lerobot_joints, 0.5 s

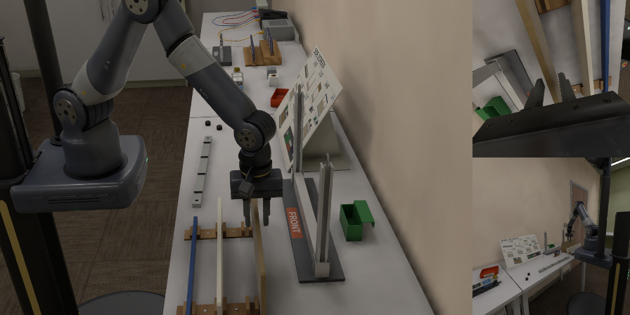R joints 29 47 87 0 46 -120, 468 -226 135, 0 0 -100, -100 -1 0, 29. Torso joints 586. Base. Camera 425 -1127 801, 0 87 -49, 100 -2 -4
{"j1.pos": 29.2, "j2.pos": 46.7, "j3.pos": 87.1, "j4.pos": 0.3, "j5.pos": 46.3, "j6.pos": -119.8, "grip.pos": 27, "t1.pos": 586.4, "forward.pos": 0.0, "left.pos": 0.0, "turn_left.pos": 0.0}

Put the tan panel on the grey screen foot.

{"j1.pos": 29.2, "j2.pos": 47.0, "j3.pos": 87.0, "j4.pos": 0.2, "j5.pos": 46.2, "j6.pos": -119.8, "grip.pos": 2, "t1.pos": 586.3, "forward.pos": -0.1, "left.pos": -0.2, "turn_left.pos": 0.0}
